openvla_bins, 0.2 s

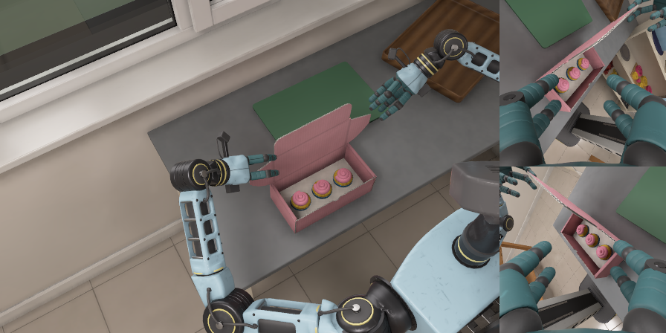R 334 -154 1213, -67 63 39, 21 -34 91, 72, tips 19 -44 131, 19 44 131, -19 44 131, -19 -44 131. L 30 2 1141, 69 -8 72, 71 -13 -70, 55, tips 19 36 131, 19 -36 131, -19 -36 131, -19 36 131. Base. Camera 2031, -6 -51 -86

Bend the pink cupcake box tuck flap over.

125 127 127 119 138 133 146 128 131 128 128 125 128 128 123 128 128 133 128 129 124 128 117 130 117 126 128 128 128 128 128 128 128 128 128 128 128 128 128 128 128
